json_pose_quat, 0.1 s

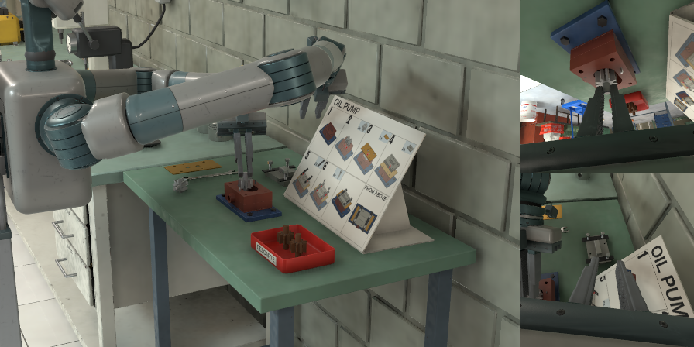R 730 12 235, 20 68 -71, 96 -28 0, 30. L 551 29 94, -22 -67 -71, 95 -32 0, 12. Camera -258 -1834 756, 40 86 -31, 91 -42 0
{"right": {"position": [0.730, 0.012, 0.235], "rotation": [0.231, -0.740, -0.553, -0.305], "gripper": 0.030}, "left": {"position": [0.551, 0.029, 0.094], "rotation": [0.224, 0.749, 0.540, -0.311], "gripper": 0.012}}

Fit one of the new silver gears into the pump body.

{"left": {"position": [0.551, 0.029, 0.090], "gripper": 0.000}}
